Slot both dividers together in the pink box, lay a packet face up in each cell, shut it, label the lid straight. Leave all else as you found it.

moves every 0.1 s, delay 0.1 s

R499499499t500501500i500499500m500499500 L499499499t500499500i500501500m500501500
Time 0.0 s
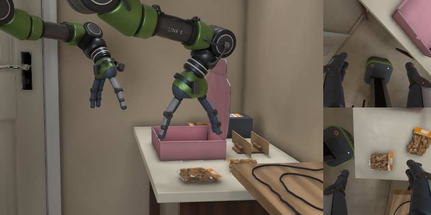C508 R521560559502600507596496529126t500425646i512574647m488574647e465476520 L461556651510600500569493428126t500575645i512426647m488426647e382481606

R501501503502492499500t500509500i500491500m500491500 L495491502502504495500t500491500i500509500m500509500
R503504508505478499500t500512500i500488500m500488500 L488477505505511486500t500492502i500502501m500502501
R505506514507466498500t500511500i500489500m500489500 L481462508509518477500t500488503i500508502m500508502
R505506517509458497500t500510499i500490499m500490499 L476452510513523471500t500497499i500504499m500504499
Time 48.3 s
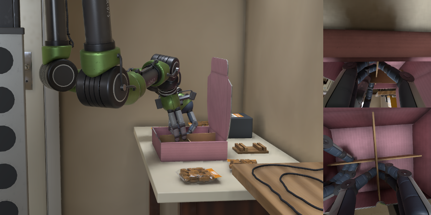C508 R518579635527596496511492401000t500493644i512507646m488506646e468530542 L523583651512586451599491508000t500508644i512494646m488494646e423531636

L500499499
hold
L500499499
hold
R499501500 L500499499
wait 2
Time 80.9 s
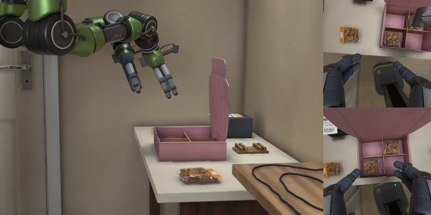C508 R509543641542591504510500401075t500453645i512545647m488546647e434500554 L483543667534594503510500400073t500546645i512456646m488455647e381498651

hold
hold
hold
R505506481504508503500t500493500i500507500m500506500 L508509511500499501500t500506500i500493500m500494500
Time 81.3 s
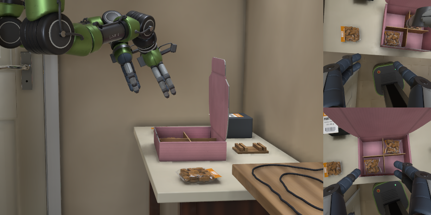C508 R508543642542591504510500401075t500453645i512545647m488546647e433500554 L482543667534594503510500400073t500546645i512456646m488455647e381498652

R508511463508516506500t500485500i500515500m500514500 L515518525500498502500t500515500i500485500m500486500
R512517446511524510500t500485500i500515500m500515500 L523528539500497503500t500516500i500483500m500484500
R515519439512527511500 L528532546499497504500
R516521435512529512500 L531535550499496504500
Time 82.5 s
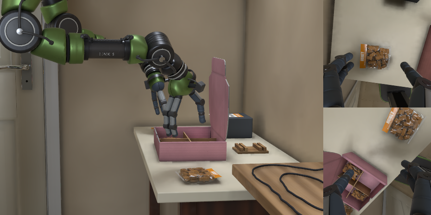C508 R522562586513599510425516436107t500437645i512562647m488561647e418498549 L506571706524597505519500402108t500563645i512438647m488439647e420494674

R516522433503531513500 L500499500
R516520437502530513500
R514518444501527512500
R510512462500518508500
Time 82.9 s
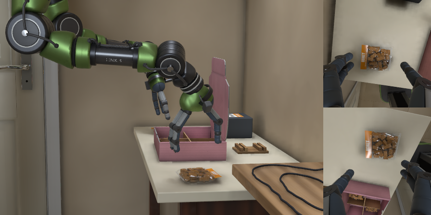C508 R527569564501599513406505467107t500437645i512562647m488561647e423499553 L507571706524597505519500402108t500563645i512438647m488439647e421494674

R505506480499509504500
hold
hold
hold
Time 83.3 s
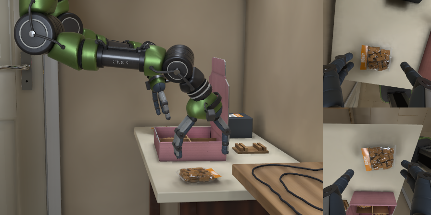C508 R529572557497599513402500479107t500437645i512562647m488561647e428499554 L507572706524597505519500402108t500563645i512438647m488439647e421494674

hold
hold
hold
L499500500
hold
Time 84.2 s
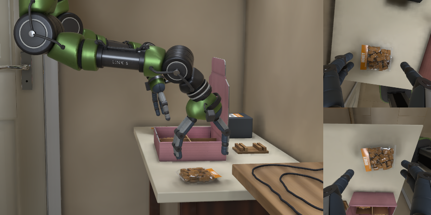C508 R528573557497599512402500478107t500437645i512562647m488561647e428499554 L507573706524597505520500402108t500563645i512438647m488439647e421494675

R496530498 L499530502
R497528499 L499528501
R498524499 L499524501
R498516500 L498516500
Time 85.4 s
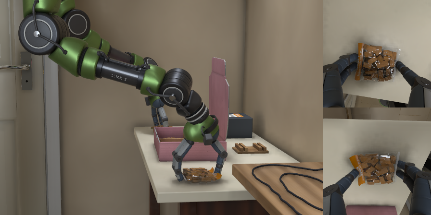C508 R527586556497599512403500478081t500451645i512550647m488549647e431500553 L507586707523597505523500403081t500549645i512451647m488450646e426491679

Rt500512500i500488500m500488500 Lt500488500i500512500m500512500
Rt500512500i500488500m500488500 Lt500489500i500512500m500512500
Rt500505500i500488500m500489500 Lt500495500i500510500m500512500
Rt500505500i500495500m500495500 Lt500495500i500505500m500505500
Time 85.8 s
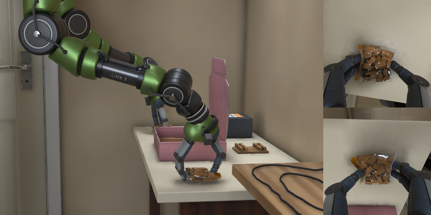C508 R527586556497599512403500478057t500463646i512538647m488537647e431500553 L507586707523597505523500403057t500537646i512463647m488461647e426491679

Rt500504500i500495500m500495500 Lt500495500i500505500m500505500
Ri500498499m500498499 Lm500505500
Rt500504499i500497499m500497499
Rt500504499i500497499m500497499 Lm500505500
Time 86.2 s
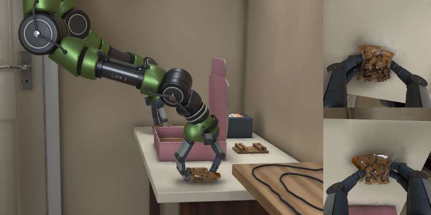C508 R527586556497599512403500478051t500466646i512534647m488533647e431500553 L507586707523597505523500403051t500534646i512467647m488465647e426491679

Lt500496499i500503499m500502499
Rm500497500 Li500504499m500502499
Lt500496499m500502500
Rt500503500i500497500
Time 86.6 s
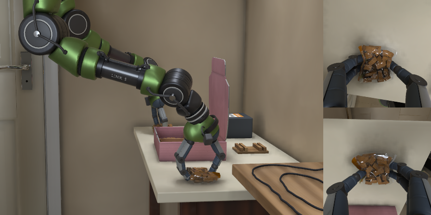C508 R527586556497599512403500478049t500467645i512533646m488532646e431500553 L506586707523597505523500403047t500532645i512469646m488466646e426491679

hold
Lt500497500
R500498499m500497500 L499498499m500502500
R500489499t500503500i500497500 L500489500
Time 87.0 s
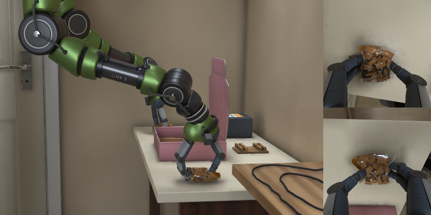C508 R527586556497599512403500478047t500468645i512532646m488532646e431500553 L506586707523597505523500403046t500531645i512469646m488467646e426491679

R500477499 L499478500t500497500i500503500
R499467500 L499466500m500502500
R498461500t500504499m500497499 L498460499
R498460500 L499459500
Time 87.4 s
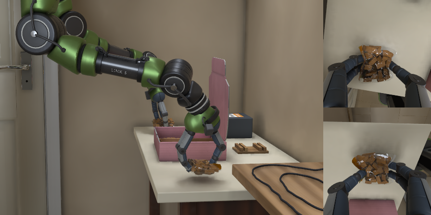C508 R528579556497599512403500478045t500468646i512531647m488531647e429499553 L507579707524597505523499403044t500530646i512470646m488468647e423493677

R499463499t500502500m500498500 L499463500
R499475500m500499500 L499475500
Rt500501500i500499500 Lt500499500
Rm500499500
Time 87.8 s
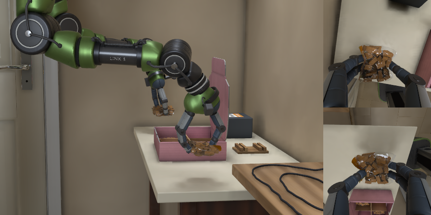C508 R527568556498599512403500478045t500469646i512531647m488530646e427499554 L506568707524597505523500403044t500530646i512470646m488468647e420494674

Li500501500
Rt500501500
R500499499m500499500
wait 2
R499499500
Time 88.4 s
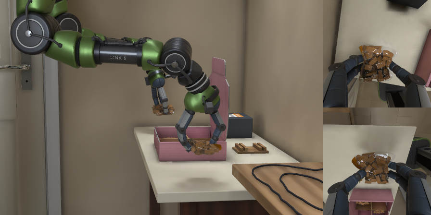C508 R527568556497599512403500478046t500468646i512531647m488530647e427499554 L506568707523597505523499403045t500531646i512470647m488468647e419494674

hold
hold
Rm500499500
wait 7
Lt500499500
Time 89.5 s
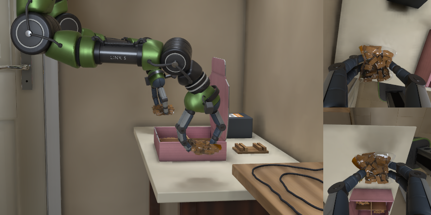C508 R527568556497599512403500478046t500468646i512531647m488531647e427499554 L506568707523597505523499403045t500531646i512470647m488468647e420494674

hold
hold
hold
hold
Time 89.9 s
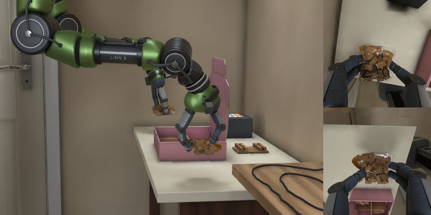C508 R527568556497599512403500478046t500468646i512531647m488531647e427499554 L506568707523597505523499403045t500531646i512470647m488468647e420494674

hold
hold
hold
hold
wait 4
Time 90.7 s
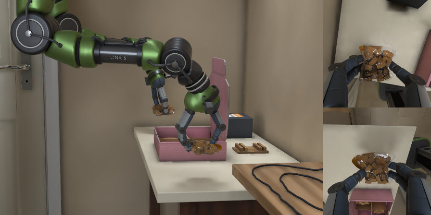C508 R527568556497599512403500478046t500468646i512531647m488531647e427499554 L506568707523597505523499403045t500531646i512470647m488468647e420494674

hold
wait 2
R496496518500488499500 L504495483501502499500
R492493537500477498500 L510492465502504498500
R488491556500465497500 L516489448503505496500
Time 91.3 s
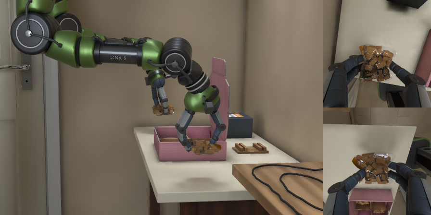C508 R527567558497599512403500475046t500468646i512531647m488531647e426499554 L507567706524597505523500403045t500531646i512470647m488468647e419495674

R486490564499460496500 L521488440503504495500
R486491569498457494500 L522488435502502493500
R487491571497456493500 L524489434500501492500
R487492573495456492500 L523493434499501492500
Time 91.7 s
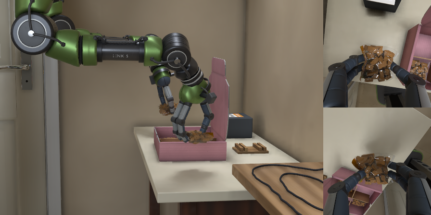C508 R524565577497600508422503437046t500468646i512531647m488531647e426499553 L513564688529596507518502402045t500531646i512470647m488468647e416497666

R485492573494455491500 L525496435499502492500
R483495572493455490500 L529502438499504493500
R482500569494455491500 L535506443500506493500
R482509561496459493500 L539510450500507494500
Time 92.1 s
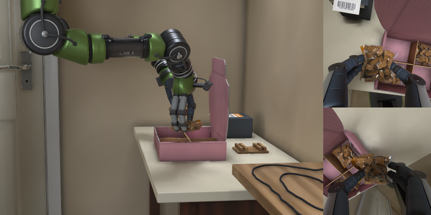C508 R520562601505600501464503407046t500468646i512531647m488531647e431500552 L522562666537593506516500401045t500531646i512470647m488468647e415497661

R485516550498466495500 L539511459501507496500
R489515531500478497500 L527508473500506497500
R494509515 L514503487
hold
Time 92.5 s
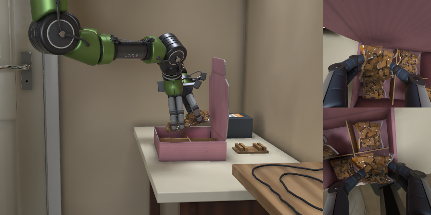C508 R515567619511599500504499400046t500468646i512531647m488531647e437499556 L535566651542591504509500400045t500531646i512470647m488468647e426494659

hold
L498499500500500500500
R499499500 L499499500
hold
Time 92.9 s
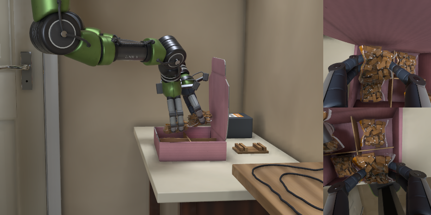C508 R514567620512599501507500400046t500468646i512531647m488531647e437499556 L535566650543590503507500400045t500531646i512470647m488468647e427494659

hold
hold
hold
hold
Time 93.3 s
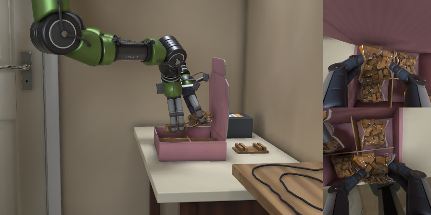C508 R515567620512599501507500400046t500468646i512531647m488531647e437499556 L536566650542591503507500400045t500531646i512470647m488468647e427494659

hold
hold
hold
hold
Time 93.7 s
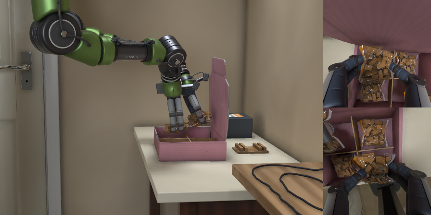C508 R515567620512599501507500400046t500468646i512531647m488531647e437499556 L536566650542591503507500400045t500531646i512470647m488468647e427494659

hold
hold
hold
hold
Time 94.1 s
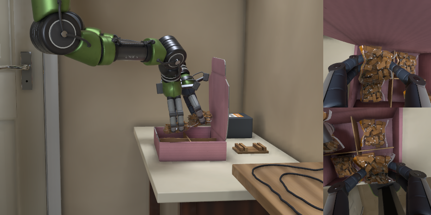C508 R515567620512599501507500400046t500468646i512531647m488531647e437499556 L536566650542591503507500400045t500531646i512470647m488468647e427494659

hold
hold
hold
hold
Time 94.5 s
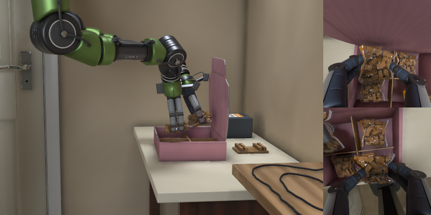C508 R515567620512599501507500400046t500468646i512531647m488531647e437499556 L536566650542591503507500400045t500531646i512470647m488468647e427494659

hold
hold
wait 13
R499508500 L499508499
R500517500 L499517499
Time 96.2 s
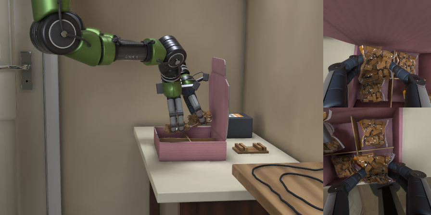C508 R515567620512599501507500400046t500468646i512531647m488531647e437499556 L536566650542591503507500400045t500531646i512470647m488468647e427494659

R500523500 L499523499
R500525500500500499500 L499524500
R499525500 L499524500
R498525500 L499524500
